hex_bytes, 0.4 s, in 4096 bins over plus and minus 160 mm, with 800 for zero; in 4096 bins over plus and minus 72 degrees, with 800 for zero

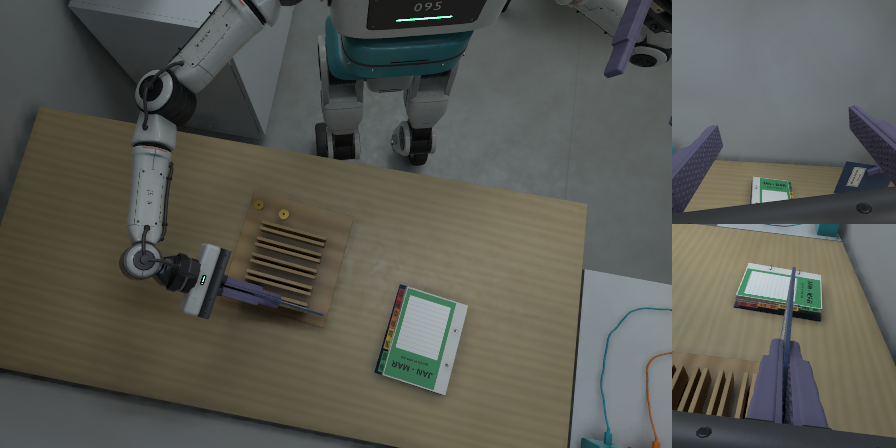R -127 913 21, 82 53 -24, -28 0 -96, 4. L 438 587 299, -41 7 -91, -86 -37 36, 128. Base. Camera 1106, 0 98 19, 100 0 0

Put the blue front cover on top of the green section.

B037F78DA79A89F8FFFFF800800800800800800000800800800
